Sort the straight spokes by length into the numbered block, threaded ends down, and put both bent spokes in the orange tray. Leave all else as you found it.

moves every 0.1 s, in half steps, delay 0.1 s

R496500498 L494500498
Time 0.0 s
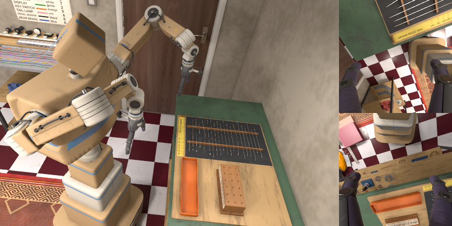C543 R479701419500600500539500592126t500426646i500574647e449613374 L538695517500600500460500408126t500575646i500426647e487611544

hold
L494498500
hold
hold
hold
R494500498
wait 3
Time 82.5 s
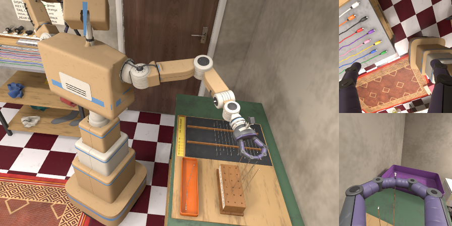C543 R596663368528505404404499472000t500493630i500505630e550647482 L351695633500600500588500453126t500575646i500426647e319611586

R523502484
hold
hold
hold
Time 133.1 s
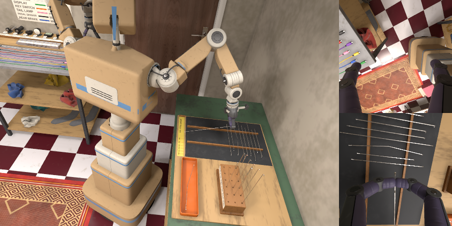C543 R604721467522597488489490401000t500494630i500505631e561614507 L383695631500600500588500453126t500575646i500426647e354611585

R481440423489558481500
R479438423487556481500
R477436421483554479500
R477436419481552479500e473494524
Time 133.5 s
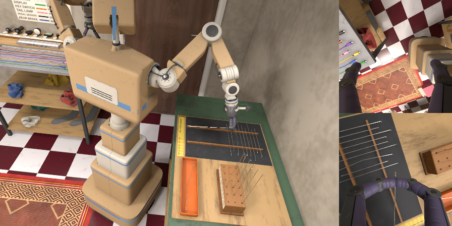C543 R600708451528591470449487415000t500494630i500505631e555611510 L383695631500600500588500453126t500575646i500426647e354611585

R475434417479550479500e477498524
R475434417477546479500e481504523
R472436416475542480500
R472436414472540478500
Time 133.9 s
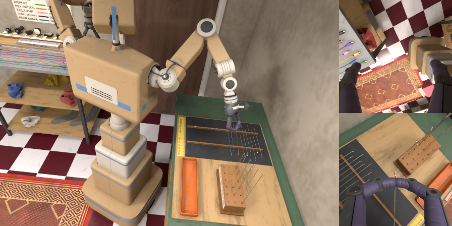C543 R595695434527581448422487439000t500494630i500505631e552610513 L383695631500600500588500453126t500575646i500426647e354611585

R472436412471536478500
R470438410469532478500
R468440406466528476500
R468446406462524476500e536542500
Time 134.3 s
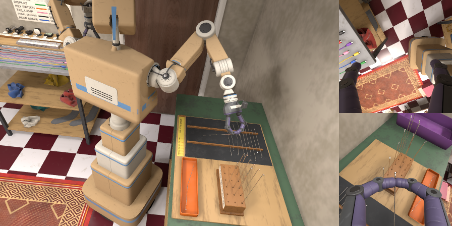C543 R589681415523563426407491464000t500494630i500505631e555616515 L383695631500600500588500453126t500575646i500426647e354611585

R470450404460518477500e550558493
R472456404456514477500e561578486
R472464404453508479500
R478474405451504481500
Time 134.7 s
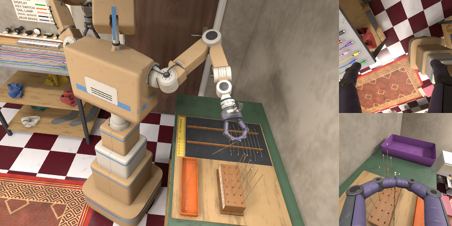C543 R582670393521532408403499478000t500494630i500505631e567630511 L383695631500600500588500453126t500575646i500426647e354611585

R488486415451502483500
R501498428457500487500i500495497
R517504447471498492500
R528506464486500497500
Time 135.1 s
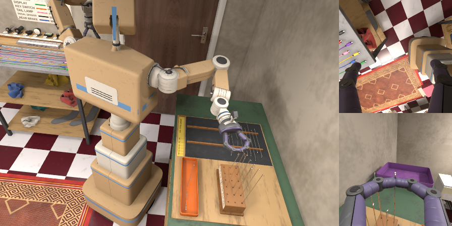C543 R582668379522504403402502478000t500494630i500505631e578661501 L384695631500600500588500453126t500575646i500426647e354611585

R521504485
hold
hold
hold
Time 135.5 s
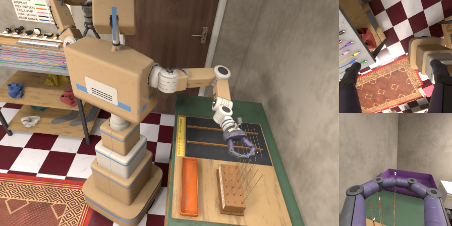C543 R585669376522500402402502478000t500494630i500505631e578663500 L384695631500600500588500453126t500575646i500426647e354611586

hold
hold
R498496496
hold
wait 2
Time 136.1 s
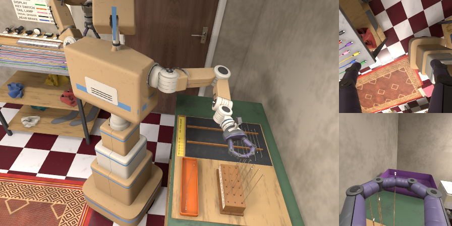C543 R585668376522500402402502478000t500494630i500505631e578662500 L384695631500600500588500453126t500575646i500426647e354611585

R498504498
R496508500
R496512500
R498514498
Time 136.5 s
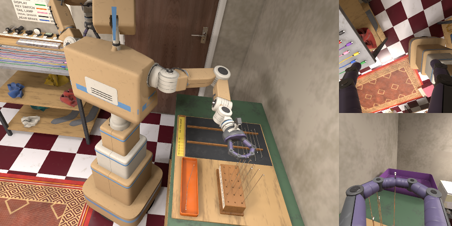C543 R585670376522500402402502478000t500494630i500505631e578664500 L384695631500600500588500453126t500575646i500426647e354611585

R500520498
R498526498e496518500
R498536498e496522498
R498546498
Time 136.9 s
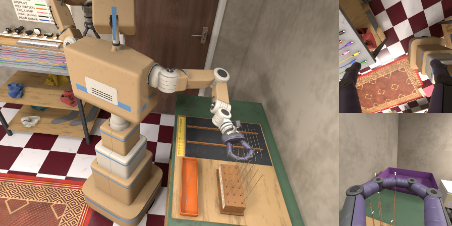C543 R585676376522500402402502478000t500494630i500505631e577668500 L384695631500600500588500453126t500575646i500426647e354611586

R498546498
R498536498
R498520498
R498506498
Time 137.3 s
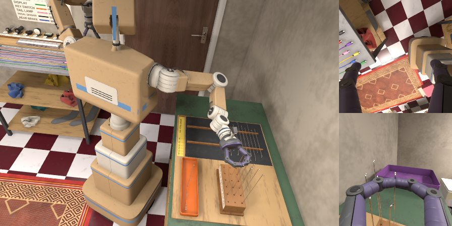C543 R585683376522500402402502478000t500494630i500505631e576674499 L384695631500600500588500453126t500575646i500426647e354611586

R498500498
hold
Ri500497497
Rt500501499i500499499
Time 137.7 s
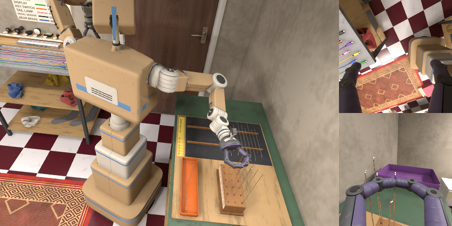C543 R585684376522500402402502478000t500494630i500505631e576674499 L384695631500600500588500453126t500575646i500426647e354611586

Rt500494500i500507500
Rt500493500i500508500
Rt500493500i500508500
Rt500497500i500504500
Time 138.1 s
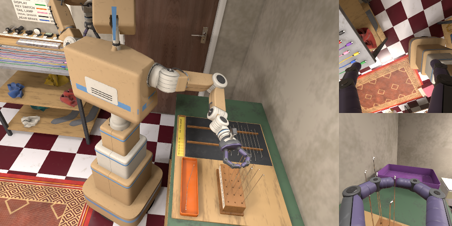C543 R585684376522500402402502478007t500487630i500512631e576674499 L384695631500600500588500453126t500575646i500426647e354611586

hold
hold
R498496500
R493488518
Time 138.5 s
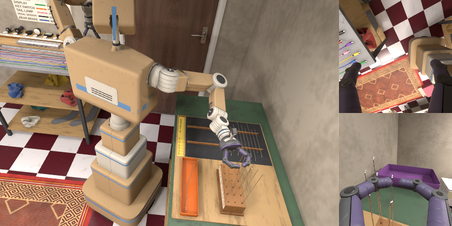C543 R585683377522500402402502478010t500486630i500513631e576674499 L384695631500600500588500453126t500575646i500426647e354611586

R492482539502498500500
R500488562510500501500
R509500576522502501500e476406570
R516510587532504502500
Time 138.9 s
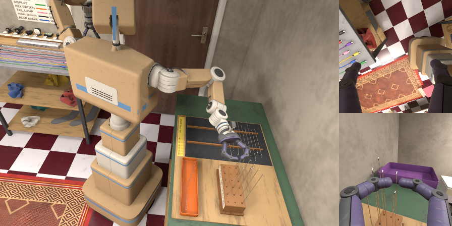C543 R586683391522511403402504479010t500486630i500513631e573663510 L384695631500600500588500453126t500575646i500426647e354611586

R520518591538504504500
R524530593544504503500
R526538589548504503500
R525548581550504503500e466396500
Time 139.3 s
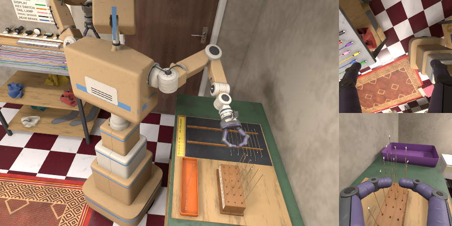C543 R590690410519540410402507483010t500486630i500513631e564639520 L383695631500600500588500453126t500575646i500426647e354611585

R527558574552502503500e479410481
R526566564552502501500e494428466
R526572558552504501500e507444453
R525578552552504499500e520454441
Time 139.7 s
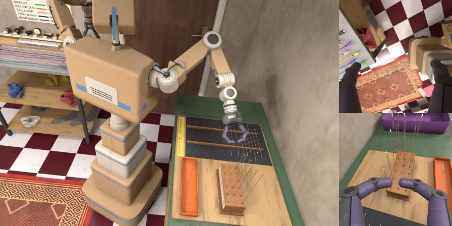C543 R596705424516570430401512489010t500486630i500513631e562624514 L383695631500600500588500453126t500575646i500426647e354611585

R525580546552502499500
R525584542552502497500
R525586540552502495500
R523584539550502495500
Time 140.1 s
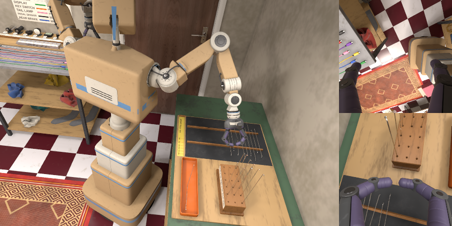C543 R600721433517588455402517495010t500486630i500513631e569620498 L383695631500600500588500453126t500575646i500426647e354611585

R523584541550502493500
R523586543550502491500e537524397
R523582543548502491500
R518566535540502491500
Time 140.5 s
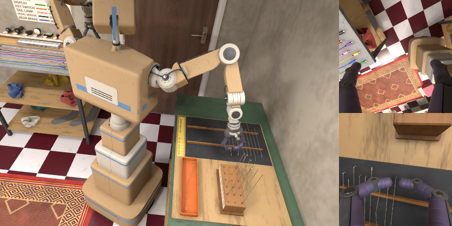C543 R606740443521597486402522503010t500486630i500513631e577624479 L384695631500600500588500453126t500575646i500426647e354611585

R512544525528502492500
R505520514514502495500
hold
hold
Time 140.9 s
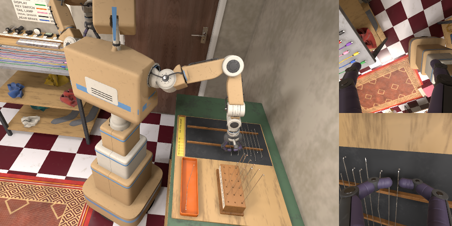C543 R608746447524597498403524507010t500486630i500513631e579628471 L384695631500600500588500453126t500575646i500426647e354611586

hold
hold
hold
R496514498
R496530500
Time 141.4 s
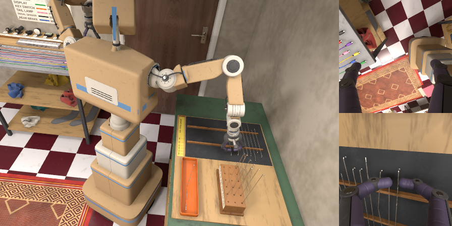C543 R607748447524597498403524507010t500486630i500513631e579629471 L384695631500600500588500453126t500575646i500426647e354611585

R498534500
R498522498
R498508498
hold
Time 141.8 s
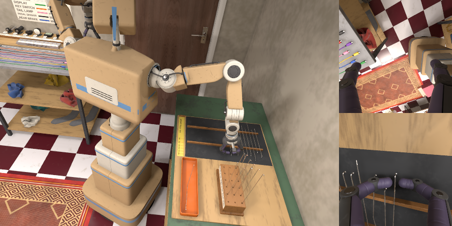C543 R607752447524597498403524507010t500486630i500513631e581633469 L384695631500600500588500453126t500575646i500426647e354611585

hold
Rt500506500i500495500
R498498500
Ri500495500
Rt500504500i500495500
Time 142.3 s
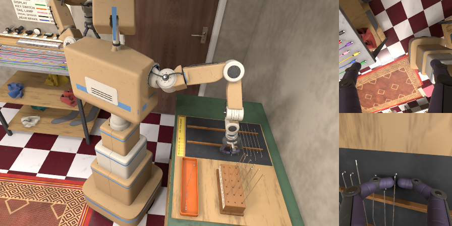C543 R607752447524597498403524507001t500491630i500509631e581633469 L384695631500600500588500453126t500575646i500426647e354611585

Rt500503500i500495500
Rt500500499i500498498
R498496498t500503498i500494497
Rt500503497i500494496
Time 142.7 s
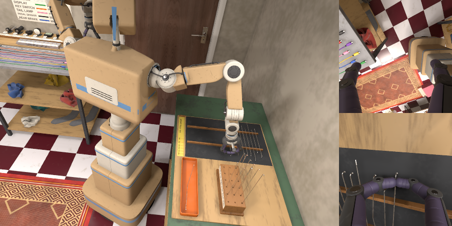C543 R607752447524597498403524507000t500493630i500506630e581633469 L384695631500600500588500453126t500575646i500426647e354611585

R498488498500498504500t500504498i500494497
R496478498501498514500t500505497i500493496
R494472500501500520500i500492495
R492470501504500524500t500505497
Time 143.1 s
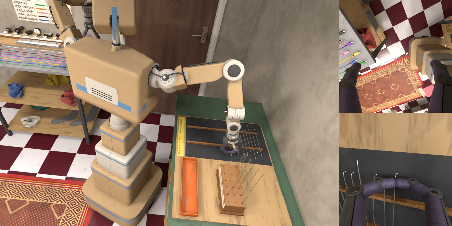C543 R607749447516599499402516507000t500494630i500506630e580631471 L384695631500600500588500453126t500575646i500426647e354611585

R494476498503500520500t500506496i500491494
R496486498
hold
hold
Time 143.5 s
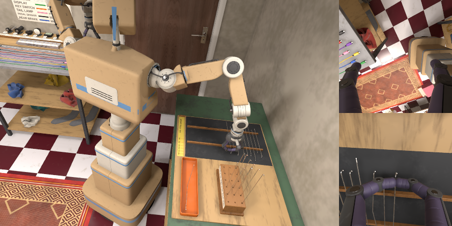C543 R606746447507600500401507507000t500494630i500506630e580630471 L384695631500600500588500453126t500575646i500426647e354611585

hold
hold
R498496500
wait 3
R495476488490498501500
R493452478480496503500
R490426469470494506500e478458562
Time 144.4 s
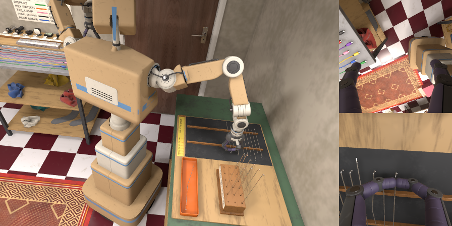C543 R605744446507600496400507506000t500494630i500506630e578627475 L384695631500600500588500453126t500575646i500426647e354611585

R487412461462494506500e471458574
R485404455458492507500e465462584
R483402453454492507500e464474589
R481406455454494505500
